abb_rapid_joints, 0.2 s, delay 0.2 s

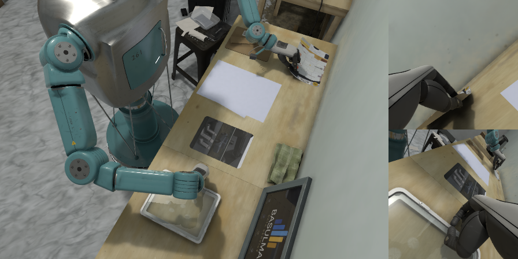R joints 54 38 -45 81 79 -81 -69, 522 -234 7, 5 -15 -99, -6 99 -15, 0, tips 18 36 106, 19 54 108, 7 45 62. L joints 57 69 -84 100 150 44 -64, 586 404 38, 57 9 -82, -81 -13 -57, 0, tips 15 -38 125, 17 -51 125, 6 -45 63. Torso joints 235. Camera 683 -482 942, -27 40 -88, 83 56 -1
T_ROB_R: MoveAbsJ [54.2,38.3,-45.4,80.6,78.9,-80.8,-68.7], vmax, fine, tool0;
T_ROB_R: g_MoveTo 0.0;
T_ROB_R: Set_thumb [17.5,35.7,106.1];
T_ROB_R: Set_index [18.8,53.5,108.1];
T_ROB_R: Set_middle [6.6,45.4,62.4];
T_ROB_L: MoveAbsJ [56.8,68.6,-83.9,100.4,149.8,43.9,-63.8], vmax, fine, tool0;
T_ROB_L: g_MoveTo 0.0;
T_ROB_L: Set_thumb [14.5,-38.2,125.3];
T_ROB_L: Set_index [16.7,-50.8,125.4];
T_ROB_L: Set_middle [6.2,-44.6,62.7];
Set_torso [235.4];

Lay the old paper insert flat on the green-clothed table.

T_ROB_R: MoveAbsJ [54.2,38.3,-45.4,80.4,78.8,-80.7,-68.8], vmax, fine, tool0;
T_ROB_R: g_MoveTo 0.1;
T_ROB_R: Set_thumb [17.5,34.2,106.0];
T_ROB_R: Set_index [18.8,54.5,108.0];
T_ROB_R: Set_middle [6.6,45.4,62.3];
T_ROB_L: MoveAbsJ [54.8,70.2,-84.1,103.4,148.0,46.0,-62.5], vmax, fine, tool0;
T_ROB_L: Set_thumb [17.1,-59.2,117.6];
T_ROB_L: Set_index [20.2,-32.1,117.2];
T_ROB_L: Set_middle [6.2,-44.7,62.7];
